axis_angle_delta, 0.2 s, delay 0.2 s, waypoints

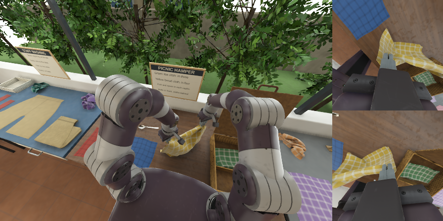R 490 -100 281, 6 5 -100, 58 -81 0, 3. L 318 93 279, 6 5 -100, 73 -68 1, 2. Base. Head 15 48. Camera 19 21 882, 64 17 -74, 26 -97 0

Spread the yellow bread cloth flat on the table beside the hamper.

right position: 3.1 4.2 5.0; rotation: 0.55 -0.79 -0.25 9.2; gripper: 0.6
left position: 3.1 4.1 5.1; rotation: 0.69 -0.57 0.46 10.6; gripper: 0.0
